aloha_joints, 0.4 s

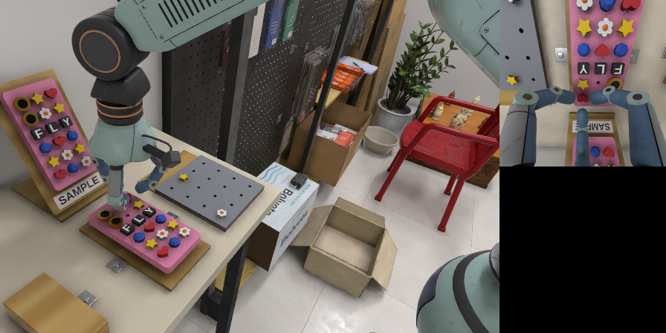R joints -36 46 72 -5 55 -40, 485 363 50, -1 0 -100, 21 98 0, 24, tips 0 -20 133, 17 10 133, -18 10 133. Torso joints 277. Base. Camera 71 549 464, 52 -60 -60, -67 -73 15
[-0.623, 0.811, 1.261, -0.088, 0.963, -0.695, 0.17, 0.000, -0.020, 0.133, 0.017, 0.010, 0.133, -0.018, 0.010, 0.133, 0.277, 0.000, 0.000, 0.000]

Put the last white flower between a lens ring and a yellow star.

[-0.596, 0.666, 1.528, -0.093, 0.843, -0.802, 0.19, 0.000, -0.021, 0.133, 0.018, 0.011, 0.133, -0.018, 0.010, 0.132, 0.277, 0.000, 0.000, 0.000]
